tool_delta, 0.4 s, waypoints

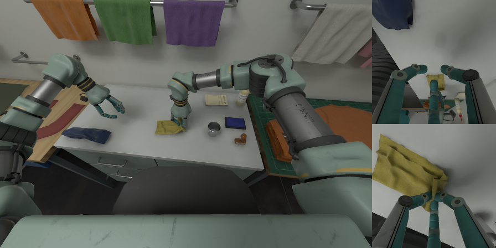R -22 515 404, 0 100 0, 100 0 1, 0, tips 0 -12 147, 6 4 146, -5 4 146. L -333 444 422, 38 92 -4, -37 19 91, 32, tips 0 24 147, 21 -12 147, -21 -12 147. Base. Head 0 52. Camera 973, 0 79 62, 100 0 0

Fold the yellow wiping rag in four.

R499500492500500500510t500518490i480488485m520488485 L500500500500500500501t500500500i500501500m500501500 B500500500
